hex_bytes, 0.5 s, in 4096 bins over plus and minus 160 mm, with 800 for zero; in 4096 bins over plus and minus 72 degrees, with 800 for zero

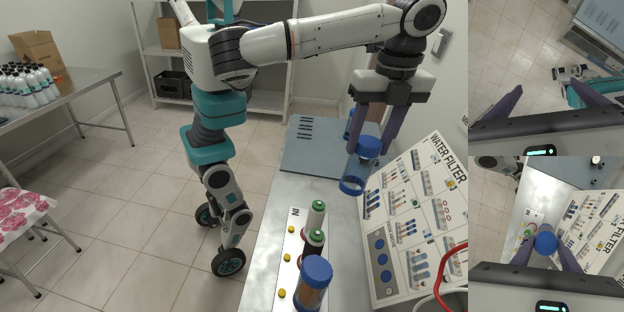R 285 318 449, -1 100 0, 100 1 -8, 57. L -18 257 1330, 0 100 0, 36 0 -93, 128. Base. Camera 633, -2 59 80, 100 3 0

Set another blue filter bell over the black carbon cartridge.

3EE4847987FB7FC5E0A1D800800800800800800000800800800
